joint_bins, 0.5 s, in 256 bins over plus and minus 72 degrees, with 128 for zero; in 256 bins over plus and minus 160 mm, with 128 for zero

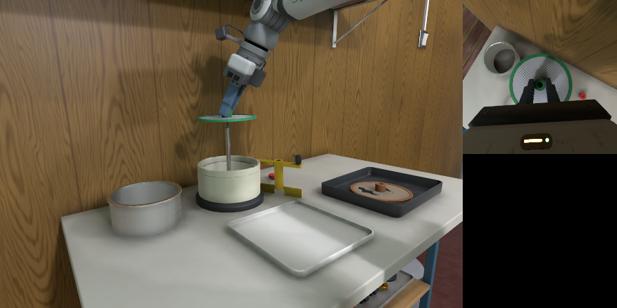R joints 12 6 87 17 64 140, 601 -52 219, 43 18 -88, 39 -92 0, 22. Torso joints 240. Camera 136 413 262, 68 -70 -22, -72 -69 -3

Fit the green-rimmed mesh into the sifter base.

128 128 132 129 124 127 37 128
